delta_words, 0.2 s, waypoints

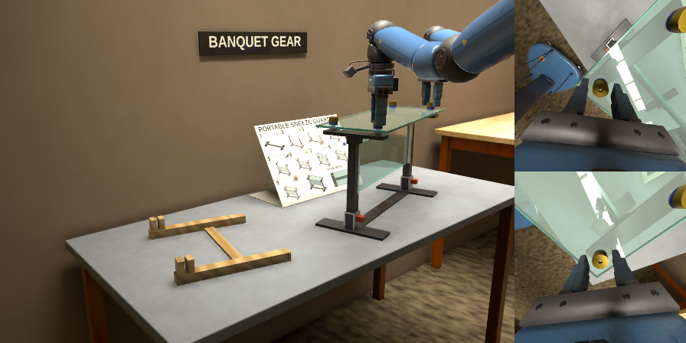R 614 191 1653, 0 100 0, -40 0 92, 42. L 329 190 1268, 0 100 0, 4 0 100, 41. Base. Camera 532, -1 25 97, 100 2 0

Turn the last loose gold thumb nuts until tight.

R right 4 up 21 away 4 tipaway 2 cw 1 tipleft 1 L left 5 up 22 away 1 tipaway 1 ccw 1 B500500500
